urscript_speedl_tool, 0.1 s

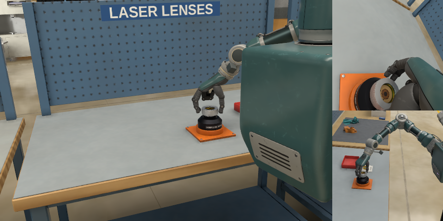R 144 340 1039, 1 100 0, -95 1 30, 66, tips 15 6 124, 24 87 125, 6 87 125, -10 40 66, -21 39 60. Base. Camera 432, -1 31 95, 100 4 0

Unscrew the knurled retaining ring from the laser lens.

speedl(in_tool([-0.003, -0.013, 0.005, 0.02, 0.00, 0.95]), a=5)
rq_move(79)
set_thumb([0.000, 0.000, 0.000])
set_index([0.000, 0.000, 0.000])
set_middle([0.000, 0.000, 0.000])
set_ring([0.000, 0.000, 0.000])
set_little([0.000, 0.000, 0.000])
set_base([0.000, 0.000, 0.00])
